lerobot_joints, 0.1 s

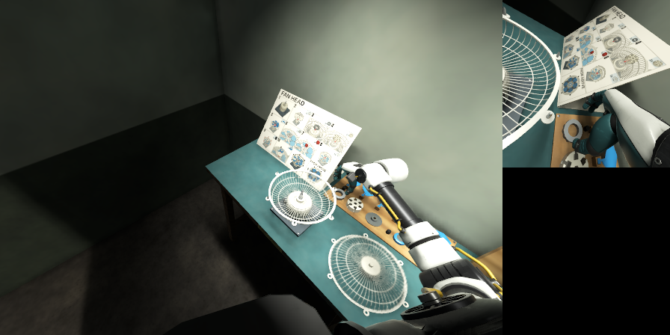R joints 5 47 86 48 -53 0, 474 -509 74, 4 3 -100, 100 -4 4, 61, tips 15 8 124, 24 85 126, 6 84 125, -10 40 66, -21 39 59. Torso joints 430. Base. Head -15 46. Camera 69 -27 708, 67 -18 -72, -26 -97 0
{"j1.pos": 5.4, "j2.pos": 46.8, "j3.pos": 86.3, "j4.pos": 48.4, "j5.pos": -53.2, "j6.pos": -0.4, "grip.pos": 64, "thumb_x.pos": 14.9, "thumb_y.pos": 8.4, "thumb_z.pos": 124.3, "index_x.pos": 23.8, "index_y.pos": 84.6, "index_z.pos": 125.7, "middle_x.pos": 6.1, "middle_y.pos": 84.4, "middle_z.pos": 125.1, "ring_x.pos": -9.6, "ring_y.pos": 40.5, "ring_z.pos": 65.8, "little_x.pos": -21.4, "little_y.pos": 39.3, "little_z.pos": 59.3, "t1.pos": 430.4, "forward.pos": 0.0, "left.pos": 0.0, "turn_left.pos": 0.0, "pan.pos": -15.0, "tilt.pos": 45.9}

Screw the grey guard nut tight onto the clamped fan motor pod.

{"j1.pos": 8.5, "j2.pos": 41.9, "j3.pos": 81.7, "j4.pos": 41.5, "j5.pos": -54.9, "j6.pos": -0.2, "grip.pos": 63, "thumb_x.pos": 14.5, "thumb_y.pos": 9.1, "thumb_z.pos": 123.7, "index_x.pos": 23.8, "index_y.pos": 85.4, "index_z.pos": 125.4, "middle_x.pos": 5.4, "middle_y.pos": 85.1, "middle_z.pos": 124.9, "ring_x.pos": -10.4, "ring_y.pos": 40.3, "ring_z.pos": 65.7, "little_x.pos": -21.0, "little_y.pos": 39.2, "little_z.pos": 58.8, "t1.pos": 430.4, "forward.pos": -0.1, "left.pos": 0.0, "turn_left.pos": 0.0, "pan.pos": -14.9, "tilt.pos": 46.0}
